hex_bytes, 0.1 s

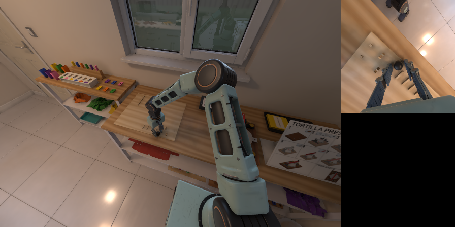R -89 699 436, 0 100 0, -75 0 -66, 42. Base. Camera 730, 0 75 66, 100 0 0

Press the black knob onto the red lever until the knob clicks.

800800800800800800B2F800800800
